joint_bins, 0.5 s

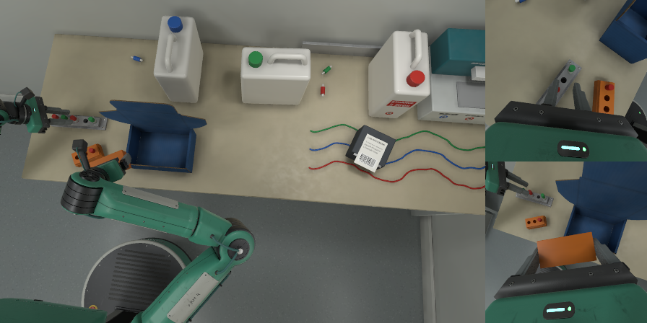R joints 89 38 -59 116 -99 98 44, 557 -115 1081, 43 24 -87, 50 -86 1, 99. L joints 61 30 -40 85 -107 86 -21, 726 153 918, 28 -51 -81, -87 -50 2, 29. Torso joints 521. Base. Camera 454 -518 1883, 20 4 -98, 13 -99 -2

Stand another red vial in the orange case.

128 128 128 128 128 128 128 197 131 128 128 119 129 127 122 67 128 128 128 128
